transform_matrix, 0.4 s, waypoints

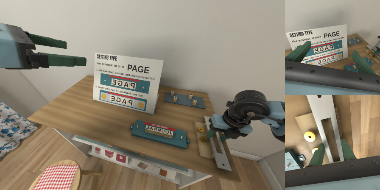R 418 -323 851, -1 -1 -100, -23 -97 1, 43. L 482 205 1190, 74 -56 -37, -65 -74 -17, 110. Base. Camera 214 2 1272, 75 2 -66, 2 -100 0
right matrix: 0.972 -0.234 -0.009 0.418 -0.234 -0.972 -0.010 -0.323 -0.007 0.012 -1.000 0.851; gripper: 0.043
left matrix: 0.179 -0.646 0.742 0.482 -0.359 -0.745 -0.562 0.205 0.916 -0.166 -0.365 1.190; gripper: 0.110
base: 0.000 0.000 0.000

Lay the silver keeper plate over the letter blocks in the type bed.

right matrix: 0.986 -0.166 -0.009 0.418 -0.166 -0.986 -0.010 -0.312 -0.007 0.012 -1.000 0.888; gripper: 0.034
